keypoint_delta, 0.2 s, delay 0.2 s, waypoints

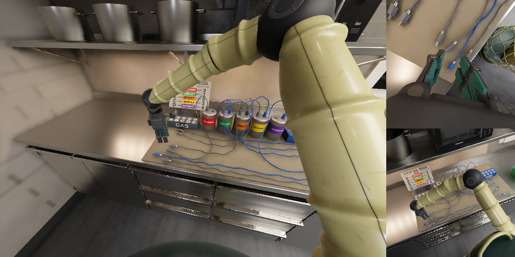R -163 458 541, 6 100 7, 3 7 -100, 36. Base. Camera 603, 0 60 80, 100 0 0

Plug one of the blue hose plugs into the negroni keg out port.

R474561488501503489484499490 B500500500
